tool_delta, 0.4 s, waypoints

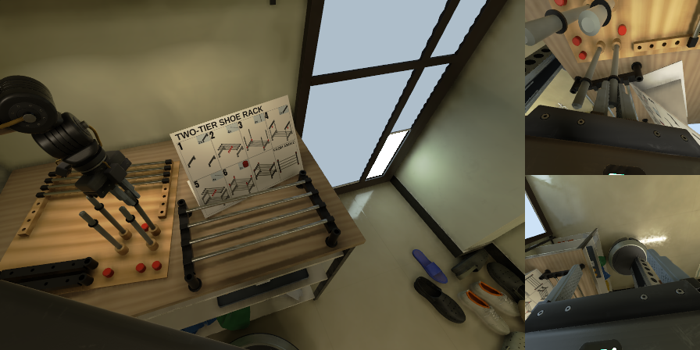R 482 312 154, 0 100 0, 34 0 -94, 110. L -344 506 353, 27 96 -6, 23 0 97, 13. Head 13 49. Camera 706, 0 76 65, 100 0 0

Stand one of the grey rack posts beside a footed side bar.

R500500500 L491501471500500500487
